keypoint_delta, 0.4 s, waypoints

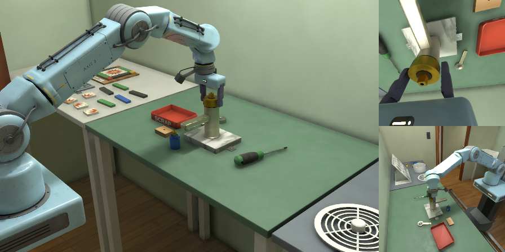R 31 531 1382, -1 100 0, -68 -1 73, 64. Base. Camera 680, -2 42 91, 100 4 0

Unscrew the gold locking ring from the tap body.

R526500507432501480570501524 B500500500
